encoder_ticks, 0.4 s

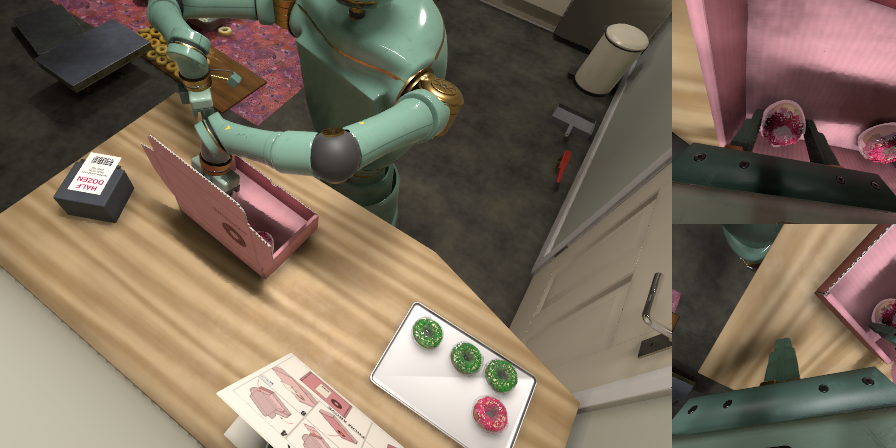R joints 100 45 -76 121 138 -126 149, 441 -172 109, -1 0 -100, 46 89 0, 0. L joints 118 5 -115 89 113 -79 114, 550 -5 30, 24 3 -97, -14 99 0, 56. Torso joints 213. Base. Camera 766 557 873, -41 -33 -85, -73 68 8
3184,2555,1187,3430,3624,610,3743,0,3395,2109,741,3062,3335,1148,3346,56,213,0,0,2048

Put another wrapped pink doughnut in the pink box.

3183,2555,1187,3430,3623,610,3743,0,3384,2112,739,3063,3320,1160,3345,52,213,0,0,2048
